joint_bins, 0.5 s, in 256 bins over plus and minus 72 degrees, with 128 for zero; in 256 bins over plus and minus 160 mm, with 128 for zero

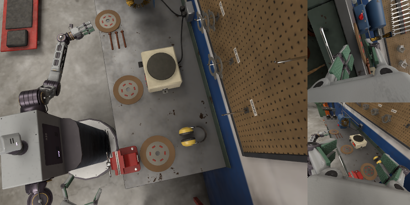R joints 63 79 0 129 -55 73 15, 349 -205 568, 53 75 -40, 79 -61 -8, 112. L joints -7 24 72 69 -75 55 0, 339 882 1, 95 31 0, 0 1 100, 44. Torso joints 355. Camera 637 -125 1424, 4 21 -98, 98 -20 0

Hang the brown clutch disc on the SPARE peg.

129 128 128 128 128 128 128 255 133 132 125 121 128 127 126 99 128
